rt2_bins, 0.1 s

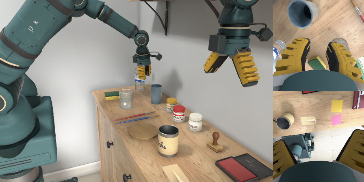R 596 -419 330, 0 0 -100, 0 -100 0, 87. L 655 208 175, 14 10 -99, -78 -61 -17, 33. Camera 201 -810 481, 35 88 -34, 93 -37 -1

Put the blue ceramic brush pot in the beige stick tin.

0 128 124 128 128 128 128 1 138 128 120 131 127 116 172
